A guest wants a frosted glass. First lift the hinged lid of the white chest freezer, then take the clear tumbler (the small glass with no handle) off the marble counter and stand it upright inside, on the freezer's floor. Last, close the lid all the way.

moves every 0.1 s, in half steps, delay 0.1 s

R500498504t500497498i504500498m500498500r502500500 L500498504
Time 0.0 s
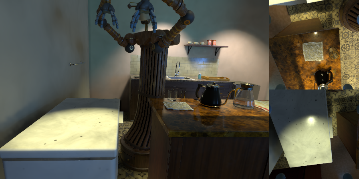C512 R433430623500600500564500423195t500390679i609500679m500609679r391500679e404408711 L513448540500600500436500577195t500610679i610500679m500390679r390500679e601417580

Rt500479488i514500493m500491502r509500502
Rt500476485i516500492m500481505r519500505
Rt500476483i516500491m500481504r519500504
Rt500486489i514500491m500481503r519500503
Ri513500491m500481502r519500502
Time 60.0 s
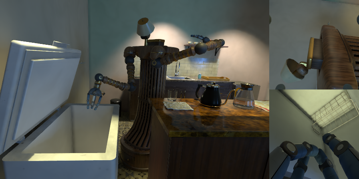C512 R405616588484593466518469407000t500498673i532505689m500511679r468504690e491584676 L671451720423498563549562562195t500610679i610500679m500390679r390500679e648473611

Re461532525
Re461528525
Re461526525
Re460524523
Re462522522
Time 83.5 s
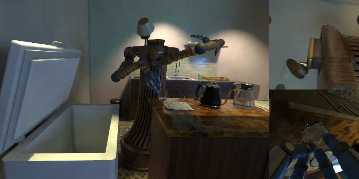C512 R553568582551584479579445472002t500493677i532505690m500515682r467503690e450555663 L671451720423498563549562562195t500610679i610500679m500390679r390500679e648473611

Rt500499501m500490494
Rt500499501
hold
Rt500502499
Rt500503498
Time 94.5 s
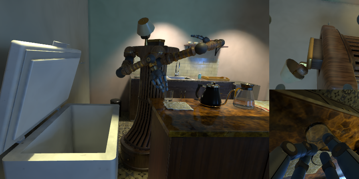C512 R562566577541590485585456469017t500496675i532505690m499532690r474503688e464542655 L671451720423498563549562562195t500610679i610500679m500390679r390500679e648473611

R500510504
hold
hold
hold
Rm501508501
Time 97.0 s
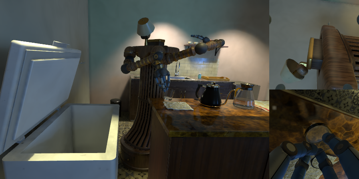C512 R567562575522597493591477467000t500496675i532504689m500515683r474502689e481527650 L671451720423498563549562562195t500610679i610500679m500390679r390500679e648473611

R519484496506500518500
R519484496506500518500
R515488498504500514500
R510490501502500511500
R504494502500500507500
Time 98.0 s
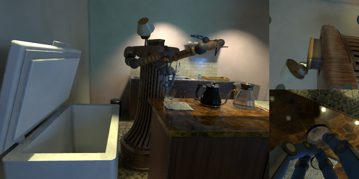C512 R572559574506600498594493466000t500496675i532504689m500515683r474502689e498515650 L671451720423498563549562562195t500610679i610500679m500390679r390500679e648473611

R498478504
R496468505500502500500
R487464505500506500500
R467468510500512500500e482482497 Le502506499
R446476515501520502500
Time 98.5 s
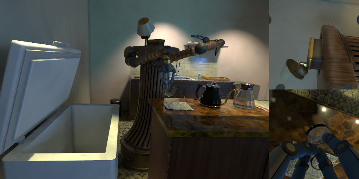C512 R568552575506600497592494462000t500496675i532504689m500515683r474502689e495512650 L672451720423498563549562562195t500610679i610500679m500390679r390500679e648473611

R427486517504528502500e440498493
R416494519504532502500e424486496 Le501506497
R410498520504534502500e412468500 Le501508497
R410502520504536502500e414466504
R411504517504536502500e420470509
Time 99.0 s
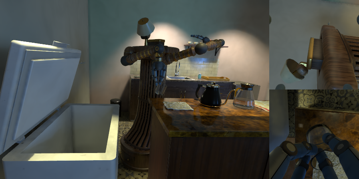C512 R546551579502600498577497436000t500496675i532504689m500515683r474502689e470508650 L671451720423498563549562562195t500610679i610500679m500390679r390500679e648473611

R411508517504536502500e425484511 Le497496499
R411510514503538501500e427504514
R412512512500538500500e430496515
R412518512500536500500e427488522
R413518509500536500500e431496524
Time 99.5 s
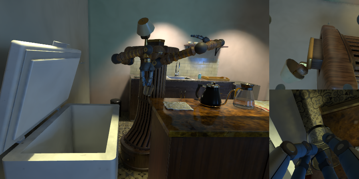C512 R522555582500600498550498413000t500496675i532504689m500515683r474502689e447505655 L671451720423498563549562562195t500610679i610500679m500390679r390500679e647472612

R413520509500536500500e439512522
R414518508499536498500e440516523
R415522510497536499500e442516524
R415522510497536499500e443516529
R414520508497536499500
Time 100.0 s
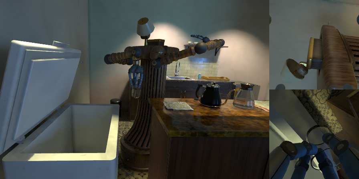C512 R498561584500600496517496402000t500496675i532504689m500515683r474502689e428509663 L671451720423498563549562562195t500610679i610500679m500390679r390500679e647473612

R414518508500536500500
R414518508498536501500
R414522508497536499500
R415522510497536499500e455518533
R414522508497536499500e456508535
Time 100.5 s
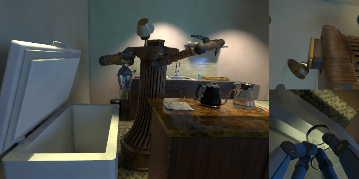C512 R474567585499600494482494402000t500496675i532504689m500515683r474502689e413514673 L671451720423498563549562562195t500610679i610500679m500390679r390500679e647473612

R414522508497536499500e461510532
R415522510498536501500e463516533
R417522509497538499500e467518531
R419526508497538499500e468518532
R421532507496536500500
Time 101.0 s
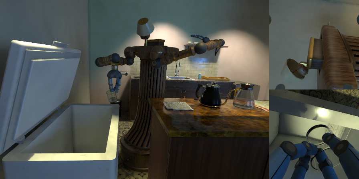C512 R451575587498600493448493415000t500496675i532504689m500515683r474502689e402519683 L671451720423498563549562562195t500610679i610500679m500390679r390500679e648473612

R422536506496536500500
R425542506497536499500
R428548507497536499500
R431552505497536499500e485528525
R436556505495534499500e487530521
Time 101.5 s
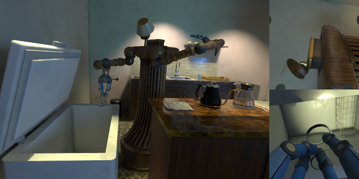C512 R430588587496600491422492438000t500496675i532504689m500515683r474502689e396527691 L671451720423498563549562562195t500610679i610500679m500390679r390500679e648473612

R440560505495534499500e490538522
R443566505496534498500e498556520
R445566504497532499500e501552518
R448570502496532500500e501544518
R450570501495532499500e502540515
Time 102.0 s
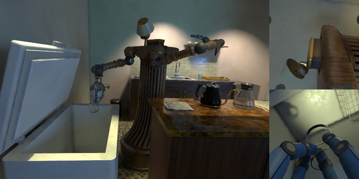C512 R414607588495599490406492466000t500496675i532504689m500515683r474502689e394540697 L671451720423498563549562562195t500610679i610500679m500390679r390500679e648473612

R454570504496530498500e505540513
R454568504496530500500e506536510
R455566503496530500500e507532508
R461556504496526498500e507528505
R467544503497520499500
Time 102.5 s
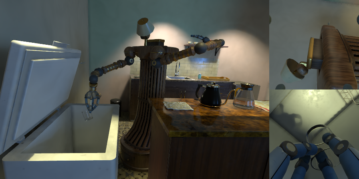C512 R401626588495599489400494493000t500496675i532504689m500515683r474502689e396549700 L671451720423498563549562562195t500610679i610500679m500390679r390500679e648473612

R476532502496514500500
R485522502498510501500
R490508503498506501500
R499500503
hold
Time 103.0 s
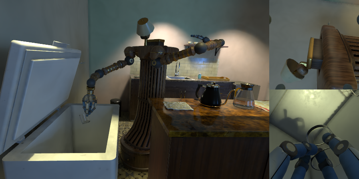C512 R397631588494599488400494502000t500496675i532504689m500515683r474502689e397552700 L671451720423498563549562562195t500610679i610500679m500390679r390500679e648473612

hold
hold
hold
Re505508497
Re515530498
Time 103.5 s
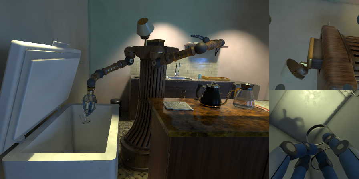C512 R397631588494599488400494502000t500496675i532504689m500514683r474502689e397553701 L671451720423498563549562562195t500610679i610500679m500390679r390500679e648473612

Re525544499
Re529546497
R501498502e530546496
Re532544495
Re534540494
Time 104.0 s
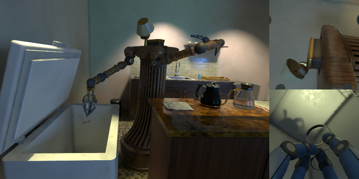C512 R398631588494599488400495502000t500496675i532504689m500515683r474502689e404566701 L671451720423498563549562562195t500610679i610500679m500390679r390500679e648473612

Re535538493
Re536536491
Re536534491
Re538532490
Re538528490
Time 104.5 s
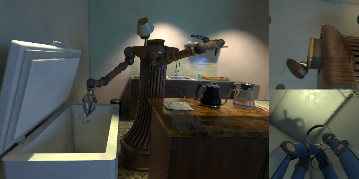C512 R397631588494599488400495502000t500496675i532504689m500515683r474502689e414576699 L671451720423498563549562562195t500610679i610500679m500390679r390500679e648473612

Re539526487
Re539524487
Re539522487
Re538518485
Re539518484
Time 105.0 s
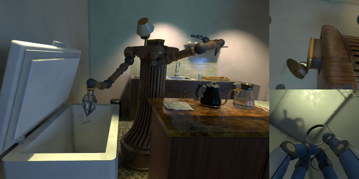C512 R397631588494599488400495502000t500496675i532504689m500514683r474502689e424582696 L671451720423498563549562562195t500610679i610500679m500390679r390500679e648473612

Re539516484
Re539512484
Re535510484
hold
hold
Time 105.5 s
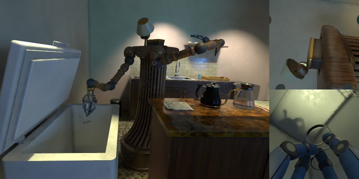C512 R398631588494599488400494502000t500496675i532504689m500514683r474502689e432586693 L671451720423498563549562562195t500610679i610500679m500390679r390500679e648473612

hold
hold
R499498503
hold
R499496503
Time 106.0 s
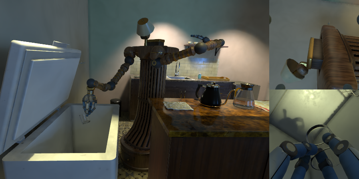C512 R397631588494599488400494502000t500496675i532504689m500514683r474502689e432586693 L671451720423498563549562562195t500610679i610500679m500390679r390500679e648473612

R500492500e508496491
R498488497e514494485
R499486494e515492482
R498484492e517490478
R495482491e523490475
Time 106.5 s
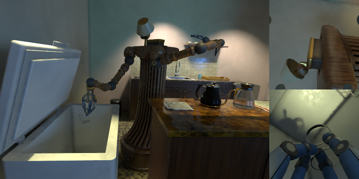C512 R397629586494599488400494502000t500496675i532504689m500514683r474502689e435585690 L671451720423498563549562562195t500610679i610500679m500390679r390500679e648472612

R496482493e526490473
R499486494e530492476
R499490498e534494475
Re536498479
R500500504e538502482
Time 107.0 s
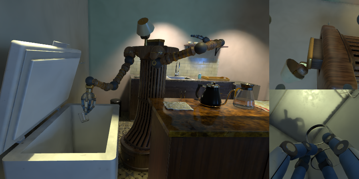C512 R396626584494599488400495502000t500496675i532504689m500514683r474502689e444583684 L671451720423498563549562562195t500610679i610500679m500390679r390500679e648472612

R502506508e538504485
R504510511e538506490
R505510513e535506493
R505512513e532508495
R505510513e528506496
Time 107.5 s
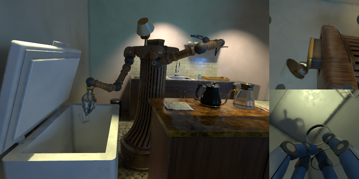C512 R397629586494599487400494502000t500496675i532504689m500514683r474502689e453585682 L671451720423498563549562562195t500610679i610500679m500390679r390500679e648472612

R506510510e521506497
R505506509e515504498
Re508500498
hold
hold
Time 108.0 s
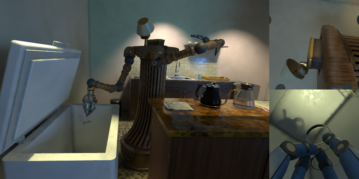C512 R398631588494599488400494502000t500496675i532504689m500514683r474502689e457587682 L671451720423498563549562562195t500610679i610500679m500390679r390500679e648472612

hold
hold
Re513496490
Re528490481
Re537484476
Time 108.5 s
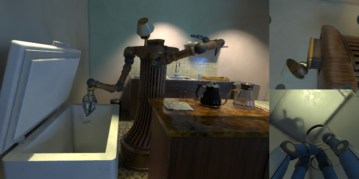C512 R398631588494599488400494502000t500496675i532504689m500514683r474502689e459586680 L671451720423498563549562562195t500610679i610500679m500390679r390500679e648472612

Re539482475
Re536480474
Re536478474
Re536476474
Re535472473
